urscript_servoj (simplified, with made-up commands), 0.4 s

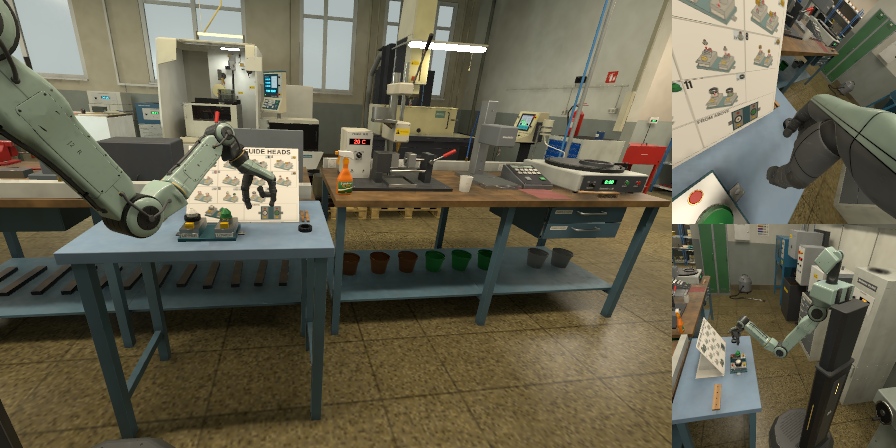R joints -32 25 99 -22 -93 30, 635 273 970, -1 -1 -100, 99 -10 -1, 39, tips 19 16 149, 20 96 150, 8 53 89, -13 48 80. Torso joints 686. Base. Camera 221 -726 1320, 56 75 -37, 81 -58 5
servoj([-0.5522, 0.4283, 1.7237, -0.3755, -1.6242, 0.5302])
rq_move(169)
set_thumb([0.019, 0.016, 0.149])
set_index([0.020, 0.096, 0.150])
set_middle([0.008, 0.053, 0.089])
set_ring([-0.013, 0.048, 0.080])
set_torso([0.686])
set_base([0.000, 0.000, 0.0000])

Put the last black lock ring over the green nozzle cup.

servoj([-0.4048, 0.5226, 1.4690, -0.2699, -1.4053, 0.4141])
rq_move(168)
set_index([0.020, 0.097, 0.150])
set_middle([0.008, 0.053, 0.090])
set_ring([-0.013, 0.049, 0.079])
set_base([0.000, 0.000, 0.0002])
